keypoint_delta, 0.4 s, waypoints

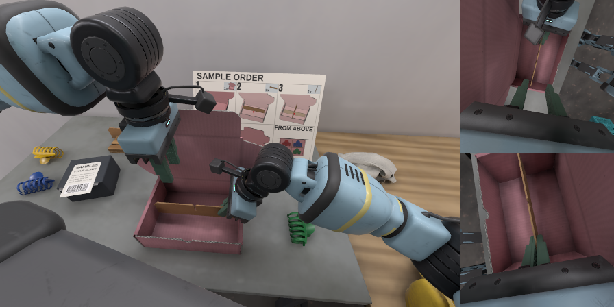R -18 448 229, -46 88 4, 8 0 100, 2. L -116 276 230, 2 100 0, -7 0 -100, 35. Base. Head 19 46. Camera 1339, 0 72 70, 100 0 0

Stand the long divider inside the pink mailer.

R501522500500499505499499496 L409465513522497494523499494 B500500500
